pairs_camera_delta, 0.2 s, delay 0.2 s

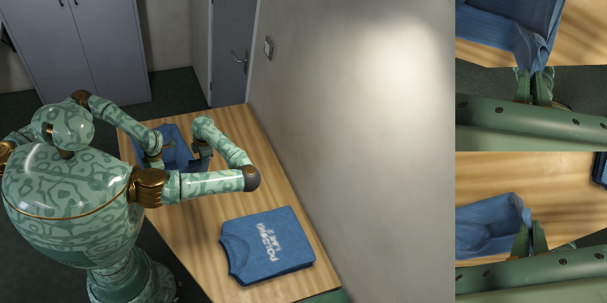R -105 36 1446, -5 64 77, 42 71 -57, 8. L -287 96 1383, -5 65 76, 44 70 -56, 7. Base. Camera 1381, 5 -64 -77

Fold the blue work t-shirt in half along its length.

R: position x=+0 y=+0 z=+0 grip=-1 | L: position x=+0 y=+0 z=+0 grip=+1 | base forward=+51 left=+33 turn_left=+0.0
